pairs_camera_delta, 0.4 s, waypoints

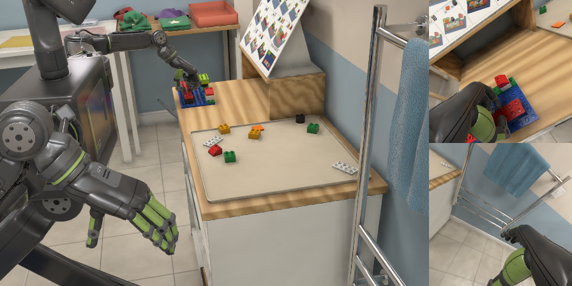R -124 142 682, 6 88 47, 100 -6 -3, 96, tips 15 -12 123, 21 106 124, 4 106 125, -13 107 122, -28 104 102. L -102 -196 1750, 1 94 35, -98 7 -16, 6, tips 18 -31 106, 18 -61 108, 6 -43 74, -10 -40 66, -22 -39 60. Base. Camera 679, -6 -88 -47

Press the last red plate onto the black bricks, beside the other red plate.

R: position x=+0 y=+0 z=+0 | L: position x=+0 y=+0 z=+3 rotation rx=+4.9 ry=+1.5 rz=-1.6 grip=-6 thumb thumb_x=+0 thumb_y=-2 thumb_z=-2 index index_x=+1 index_y=+9 index_z=-3 middle middle_x=+0 middle_y=+0 middle_z=-1 ring ring_x=+0 ring_y=+0 ring_z=-1 little little_x=+1 little_y=+0 little_z=-1
